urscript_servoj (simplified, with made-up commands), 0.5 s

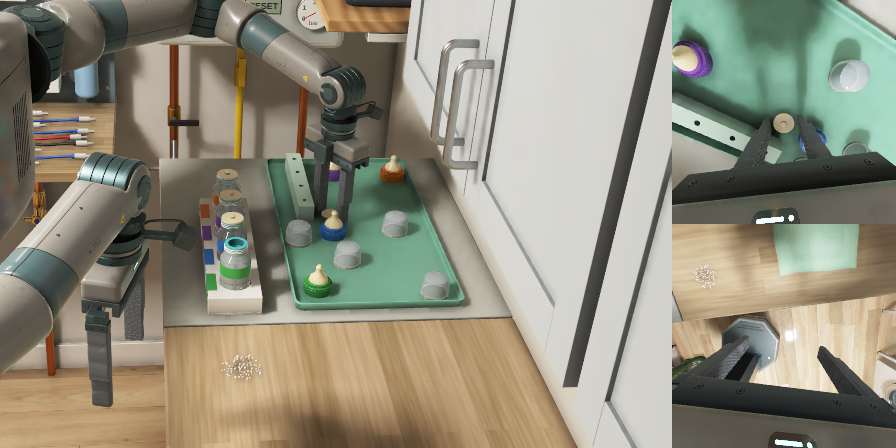R joints 94 63 -81 144 101 -96 82, 375 -281 183, 0 0 -100, 0 -100 0, 128. L joints 81 65 -94 98 -96 79 -95, 571 461 21, 0 0 -100, 78 -63 0, 49. Torso joints 770. Base. Camera 715 -1343 1052, -6 86 -51, 99 12 8
right: servoj([1.6338, 1.1041, -1.4166, 2.5179, 1.7579, -1.6690, 1.4260])
right: rq_move(0)
left: servoj([1.4113, 1.1421, -1.6322, 1.7151, -1.6698, 1.3737, -1.6644])
left: rq_move(157)
set_torso([0.770])
set_base([0.000, 0.000, 0.0000])

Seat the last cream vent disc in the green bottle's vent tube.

left: servoj([1.4302, 1.1459, -1.6235, 1.7206, -1.6576, 1.3989, -1.6654])
left: rq_move(189)
set_base([0.000, 0.000, -0.0004])
